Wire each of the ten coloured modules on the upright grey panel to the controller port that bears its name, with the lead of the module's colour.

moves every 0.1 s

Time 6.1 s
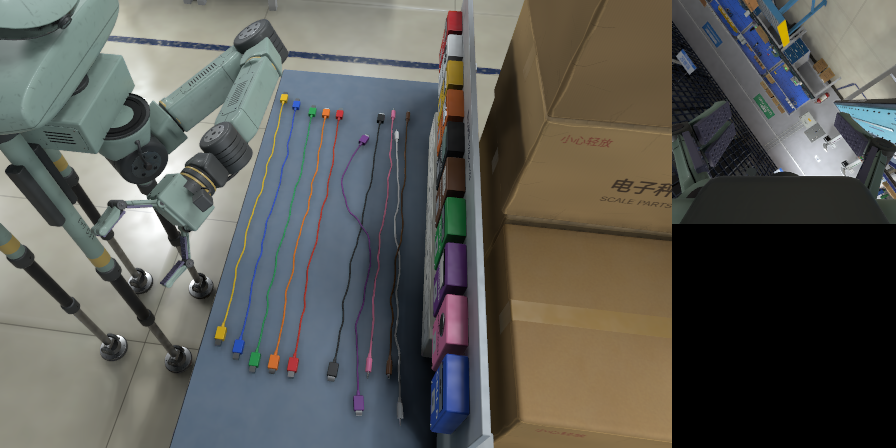C556 R425664341454507411550585481120e458673484

R569485497502468555500
R575496505500468556500
R580507513499468555500
R578515522498468552500e487511517
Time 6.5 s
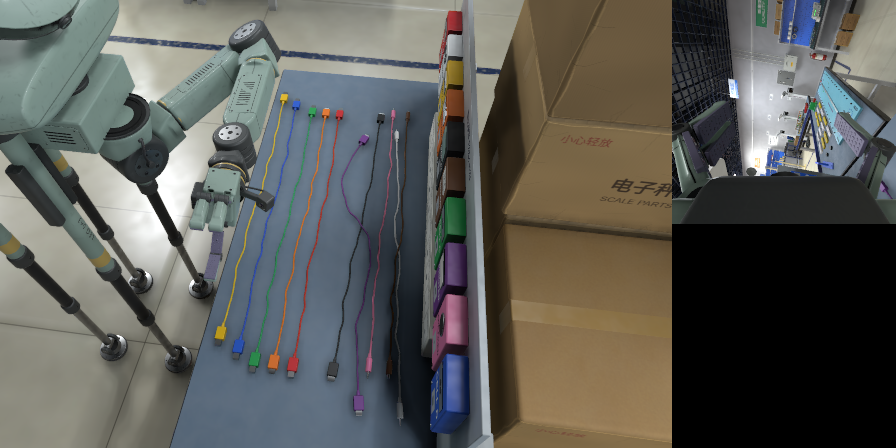C556 R457661342503490400476596490120e453679492

R577520530496468548500e486507515
R571523536494468542500
R567524541494468538500
R559524546494468534500
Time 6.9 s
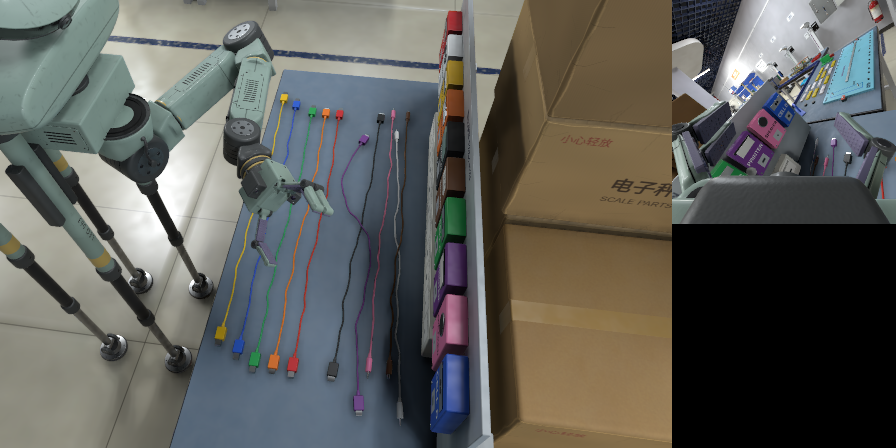C556 R489671357551502414432561461120e449683498

R550525549494469530500
R541528551495471528500e494505506
R532529550495473526500e495505505
R523529549496474524500e496503503
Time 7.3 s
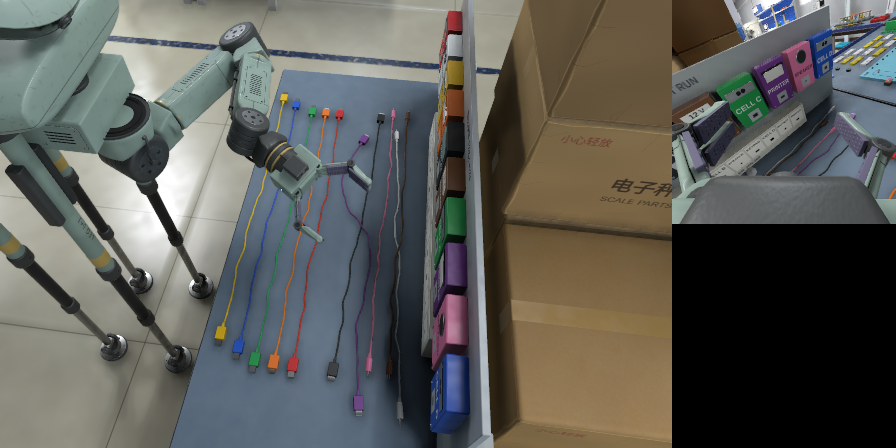C556 R507683378577525442437527427120e446686501

R516529547497475522500e497503503
R509526544497477519500e496501503
R504524541498479517500e496500503
R501522537499481515500e498502502
